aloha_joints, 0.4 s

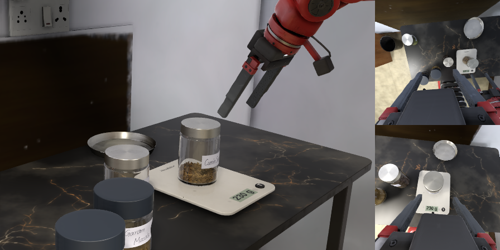R joints -17 2 29 34 45 -33 52, 549 -90 919, 49 -1 -87, 0 -100 0, 80. L joints 33 35 -21 3 11 -37 12, 696 172 1148, 0 0 -100, 0 -100 0, 80. Torso joints 783. Camera 39 737 1180, 57 -76 -30, -79 -61 6
[0.570, 0.614, -0.367, 0.045, 0.196, -0.649, 0.218, 1.00, -0.294, 0.032, 0.511, 0.595, 0.791, -0.581, 0.914, 1.00, 0.783]

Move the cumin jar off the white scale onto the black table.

[0.573, 0.613, -0.368, 0.046, 0.196, -0.650, 0.219, 1.00, -0.423, 0.022, 0.513, 0.563, 0.721, -0.554, 0.936, 1.00, 0.783]
